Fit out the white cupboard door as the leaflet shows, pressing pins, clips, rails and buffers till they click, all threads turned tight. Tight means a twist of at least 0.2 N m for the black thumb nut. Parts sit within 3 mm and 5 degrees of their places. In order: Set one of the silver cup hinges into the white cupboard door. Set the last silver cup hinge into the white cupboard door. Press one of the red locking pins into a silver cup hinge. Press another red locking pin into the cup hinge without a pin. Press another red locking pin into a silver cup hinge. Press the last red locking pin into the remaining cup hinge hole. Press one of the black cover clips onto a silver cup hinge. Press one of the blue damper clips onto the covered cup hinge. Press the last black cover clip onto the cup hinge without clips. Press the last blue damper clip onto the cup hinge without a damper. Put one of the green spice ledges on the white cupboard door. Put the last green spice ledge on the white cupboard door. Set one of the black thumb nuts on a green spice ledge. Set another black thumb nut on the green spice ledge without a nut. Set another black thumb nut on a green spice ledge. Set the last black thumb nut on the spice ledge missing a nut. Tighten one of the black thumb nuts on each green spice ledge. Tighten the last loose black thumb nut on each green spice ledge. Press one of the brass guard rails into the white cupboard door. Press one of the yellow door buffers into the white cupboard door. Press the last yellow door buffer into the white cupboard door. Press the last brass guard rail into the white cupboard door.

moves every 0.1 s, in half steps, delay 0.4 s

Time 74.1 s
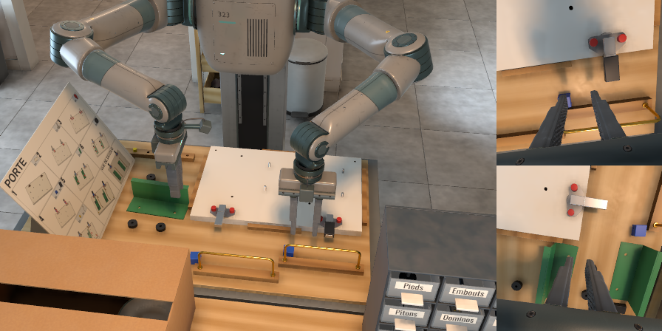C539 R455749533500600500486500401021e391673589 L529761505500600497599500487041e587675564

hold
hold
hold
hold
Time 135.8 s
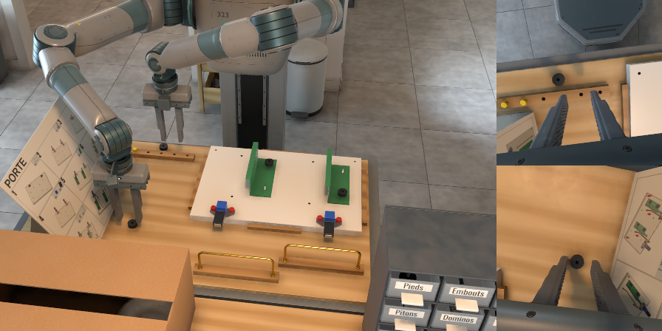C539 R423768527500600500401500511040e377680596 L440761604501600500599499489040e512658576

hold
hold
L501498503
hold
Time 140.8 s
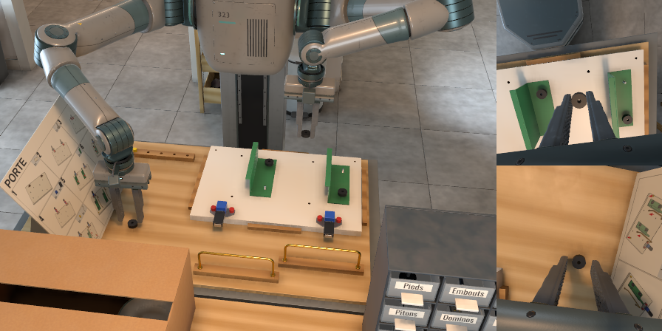C539 R424768527500600500401500511040e377680596 L546742580499600500599501487025e628654594

L537586492
L516566497
L506540500500500500500
hold
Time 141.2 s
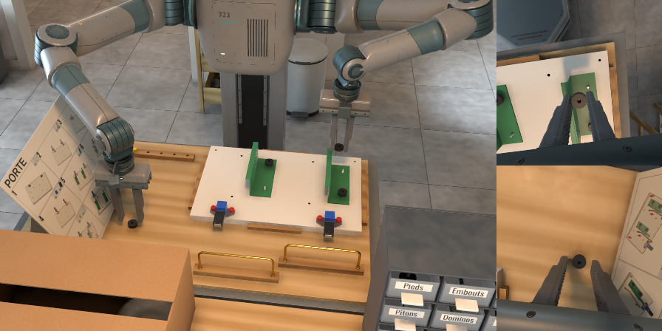C539 R424768527500600500401500511040e377680596 L565753575499600500599501486025e643667605

hold
hold
hold
hold
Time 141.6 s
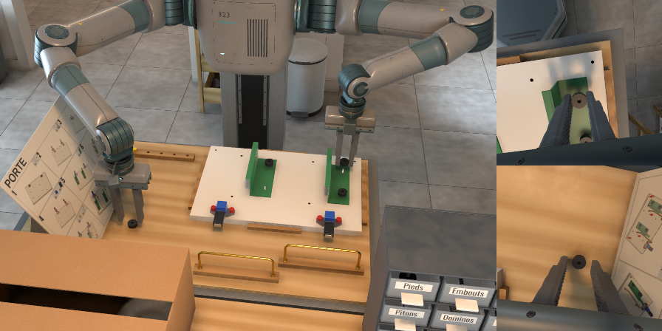C539 R424768527500600500401500511040e377680596 L567762574499600500599501486025e644673605

L497498501
L496498501
hold
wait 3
L499510504
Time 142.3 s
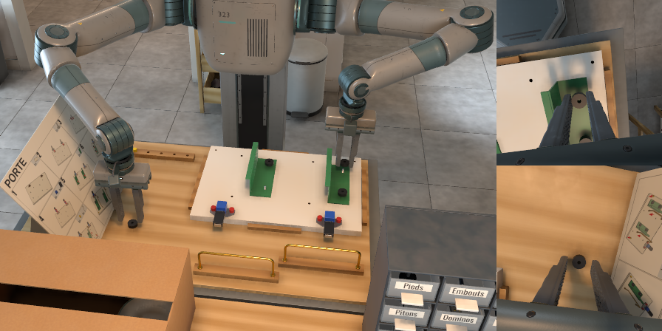C539 R424768527500600500401500511040e377680596 L567762574499600500599501486025e644673604

L499524504499498497500
L499532504
L499530504
L499518502
L499508502
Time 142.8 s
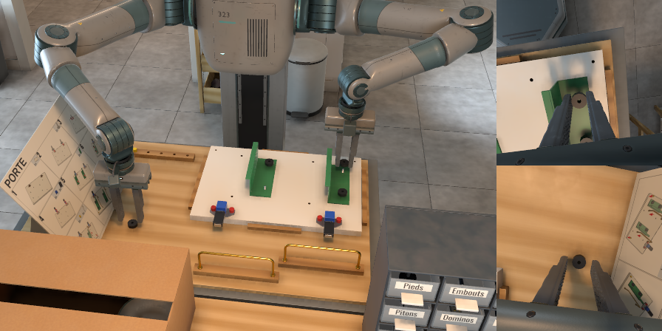C539 R424768527500600500401500511040e377680596 L567763574499600500599501486025e644674604

hold
hold
hold
R499508504500528500500
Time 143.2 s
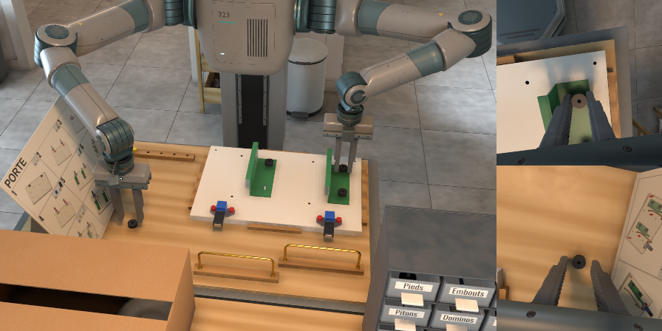C539 R424768527500600500401500511040e377680596 L567768574500600500599500487025e643676603

R500518506497554501500
R500532506497552501500
R501536504497532501500
R499528502500512500500
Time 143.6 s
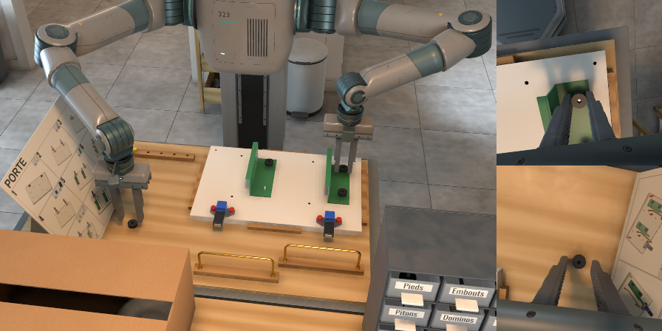C539 R424768527500600500401500514040e378680596 L567768574500600500599500487025e643676603

R499516502
hold
hold
hold
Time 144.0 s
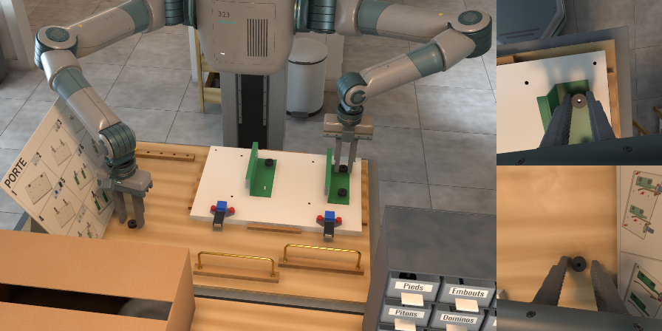C539 R424773528500600499407500536040e377682596 L567768574500600500599500487025e643676603

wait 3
R497498501
hold
hold
R497500501500500500460 L499500502500500500510
L499500502500500500505
hold
R499498504
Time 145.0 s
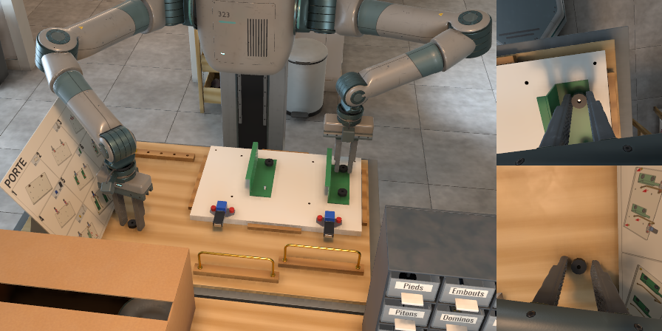C539 R424774528500600500407500536040e378683596 L567768574500600500599500487025e643676603

R501492503 L499486502
R503480503500502500500 L503466503
R519466505500504500500 L519442505
R546454508500510500500 L544426508
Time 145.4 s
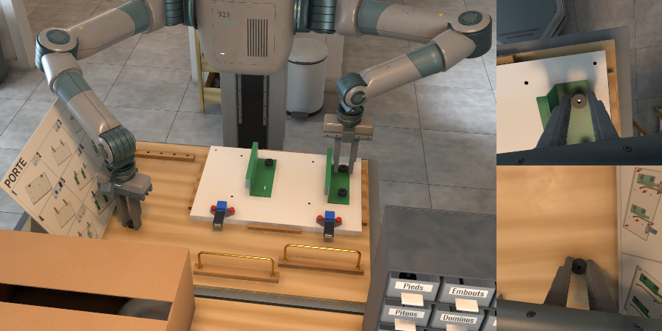C539 R424774528500600500407500536023e378683596 L567768574500600500599500487030e643676602

R580444519500514500500 L577422511
R615434529500520500500e552454474 L607424516
R639430540500522500500e564448470 L615436518
R649428548500524500500e573444469 L603452516
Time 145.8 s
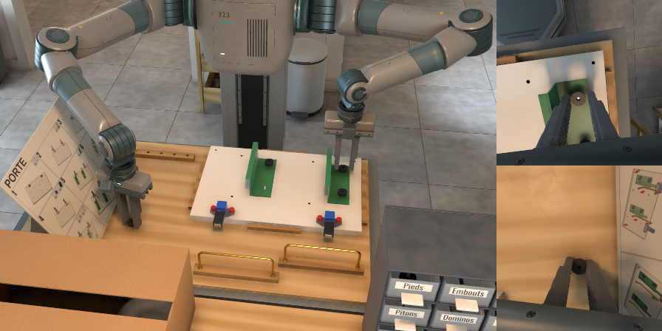C539 R425771528500600500407500538023e378680595 L568762575500600500599500487030e646674607

R655434554500524500500 L572470513
R654438556501524498500 L538484507
R657444559501526498500
R658450562501526498500
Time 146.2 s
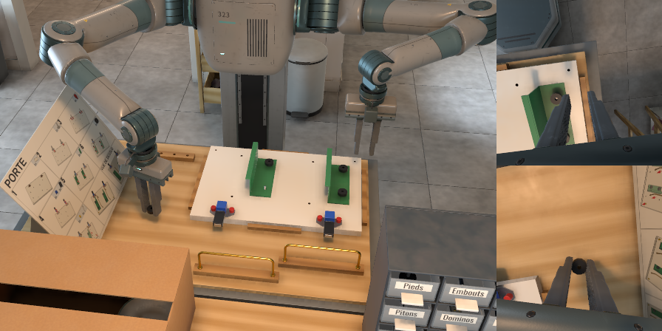C539 R444761532499600500412500548023e387672591 L585751577500600500599500487030e657679626

R660458565501528498500
R661468567501528498500
R655484565500528500500e625474478 L499498502
R646506562500528500500
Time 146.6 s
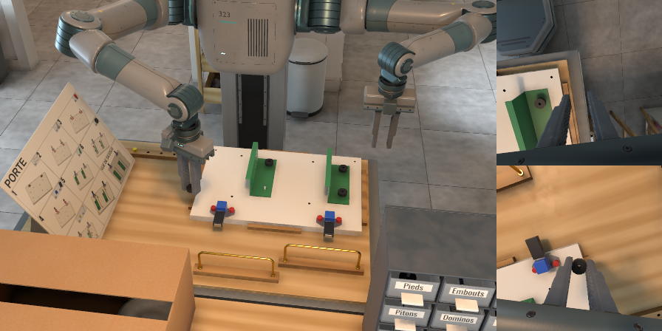C539 R470751541499600499420500560023e402664586 L592748577500600500599500487030e659681630

R619532552500526500500
R586556540501522498500
R551572525499516497500
R523578513
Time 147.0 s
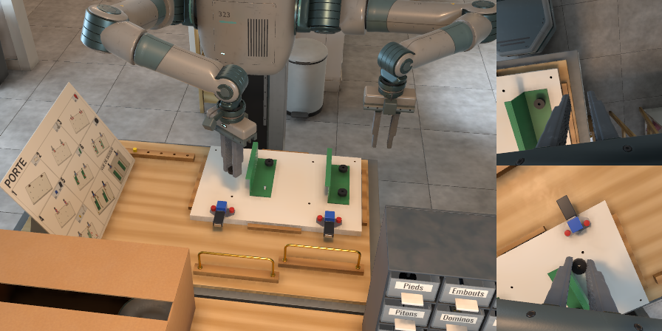C539 R496746551499600500430500572023e422659582 L592748578500600500599500487030e659681630

R508566507
R501540504
hold
hold
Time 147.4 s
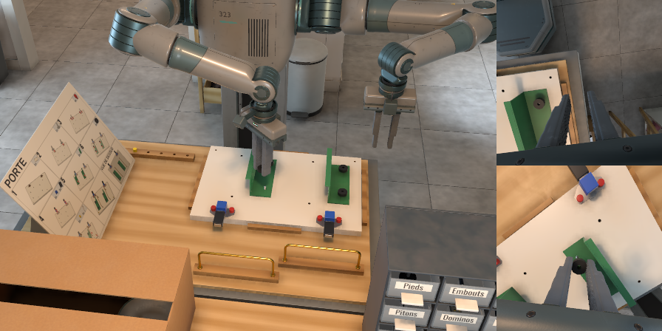C539 R511756557499600500439500580023e433664579 L592748577500600500599500487030e658681629

hold
hold
R498512499
R500524500
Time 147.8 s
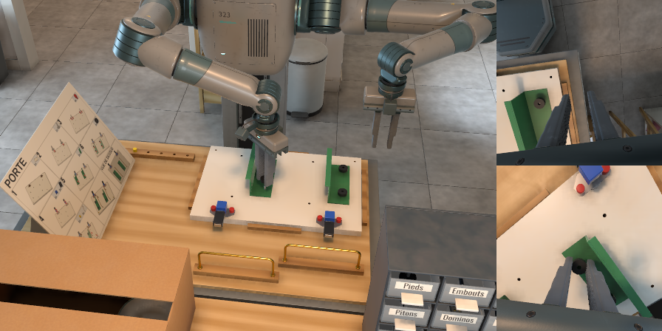C539 R511762557500600499440500580023e433667578 L592748577500600500599500487030e659681630

R499532502
R499528502
R499518502501500498500
hold
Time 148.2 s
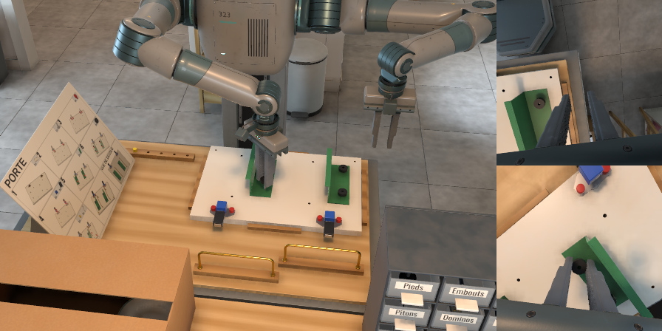C539 R511764557500600500440500580023e434668578 L592748577500600500599500487030e659681630

hold
R499500502500500500500
hold
hold
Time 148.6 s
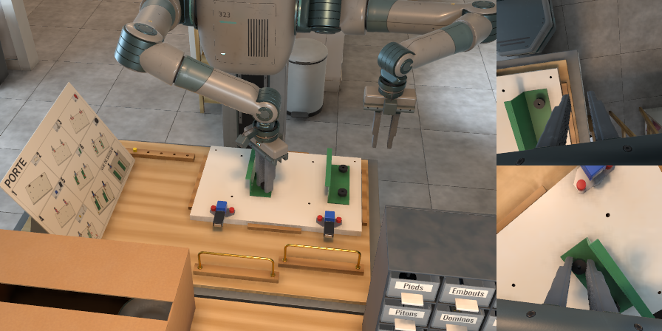C539 R511768557500600500440500580023e434670578 L592748577500600500599500487030e659681630

R499500502500500500510
R499500502500500500507
hold
hold
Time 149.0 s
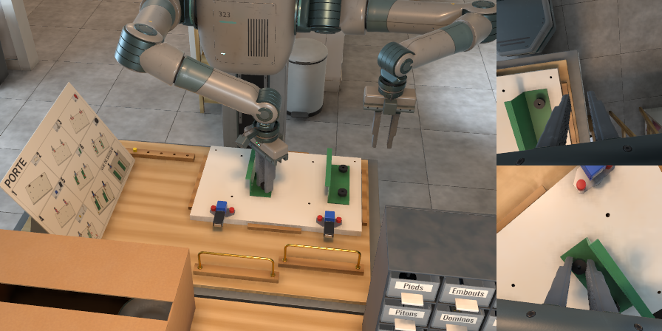C539 R511768557500600500440500580023e434670578 L592748577500600500599500487030e659681630

R497486503
R497464503
R497432501
R499404502
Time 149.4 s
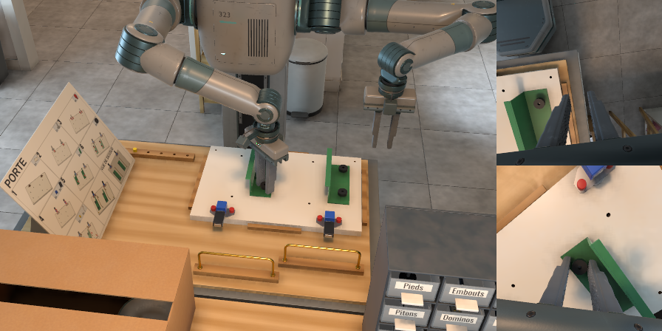C539 R511768557500600500440499580030e434671578 L592748577500600500599500487030e659681630

R499394502
R499400504
R499426504
R499456502501500498500
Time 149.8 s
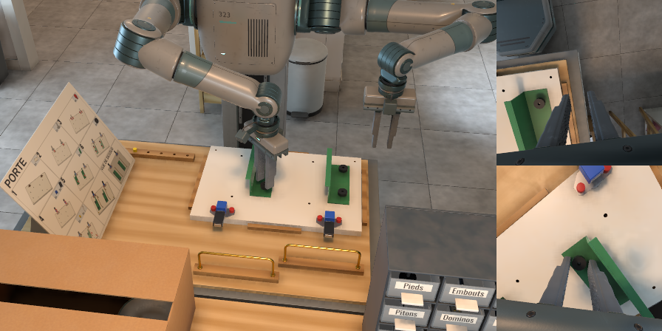C539 R511760557500600500440500580030e433665579 L592748577500600500599500487030e659681630

hold
hold
hold
hold
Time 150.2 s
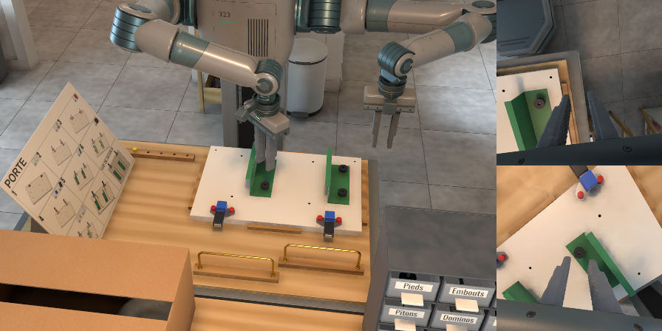C539 R511746557500600500440500580030e432658581 L592748578500600500599500487030e659681630

hold
B500505500
B500515500
B500526500
R506498502 L506502502499500502500 B500536500
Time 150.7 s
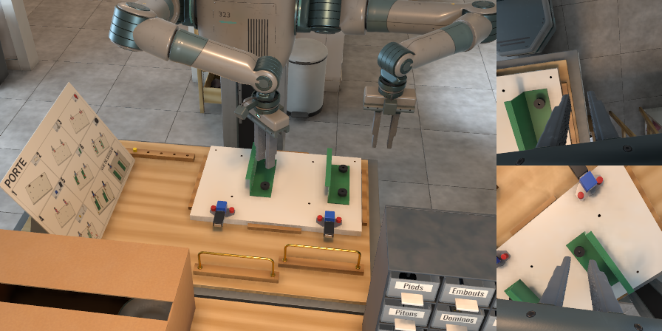C539 R511746557500600500440500580030e432658581 L592748577500600500599500487030e659681630

B500545500
B501553500
B501558500
B500561500
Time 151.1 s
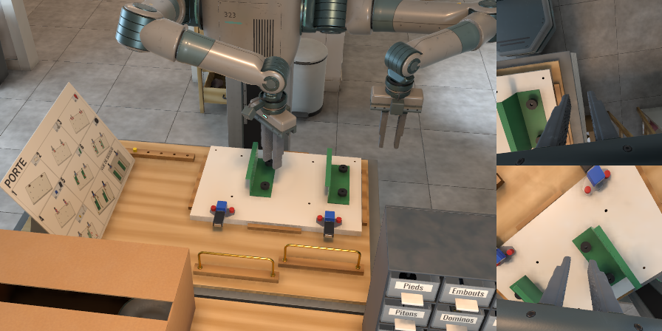C539 R520746556501600500440500580030e441658580 L601748576501600500599499487030e668681629

B500563500
B500563500
B501562501
L497496501 B500558501
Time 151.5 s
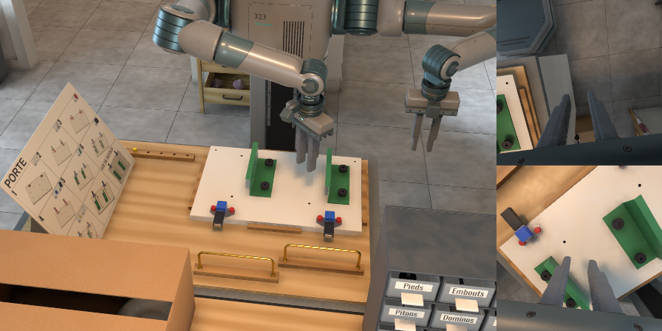C539 R544746552500600501440500580030e465658576 L625748573500600500599500487030e692682625

B501552500
B500544500
B500536500
B500526500
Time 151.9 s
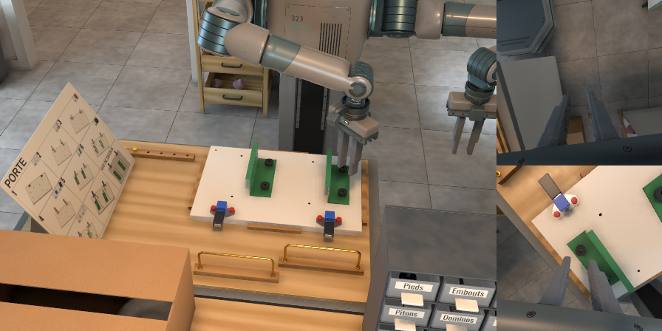C539 R571746549500600500440500580030e491658573 L651748569500600500599500487030e718681622

B500516500
hold
hold
hold
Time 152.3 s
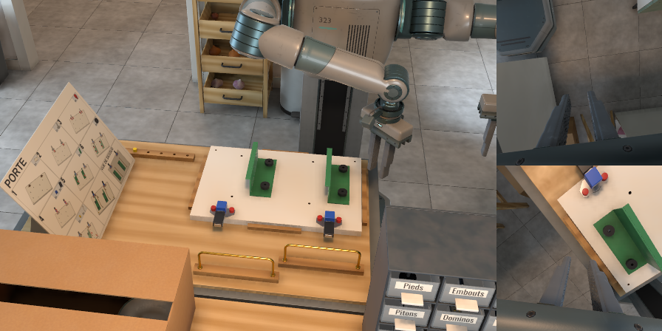C539 R586746547500600500440500580030e506658570 L667748567500600500599500487030e733681619

hold
hold
hold
hold
